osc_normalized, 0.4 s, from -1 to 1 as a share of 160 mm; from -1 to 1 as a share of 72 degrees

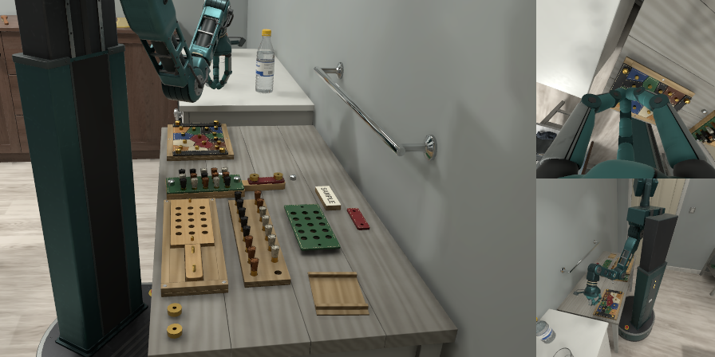R -22 457 150, 0 0 -100, 56 -83 0, 0, tips 0 -7 153, 7 4 153, -7 4 153. Base. Camera 821 -853 576, -40 81 -43, 89 46 5

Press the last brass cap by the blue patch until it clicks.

[0.000, -0.002, 0.039, 0.000, 0.000, 0.000, 0.67, 0.000, -0.195, 0.054, 0.173, 0.096, 0.063, -0.160, 0.090, 0.059, 0.000, 0.000, 0.000]
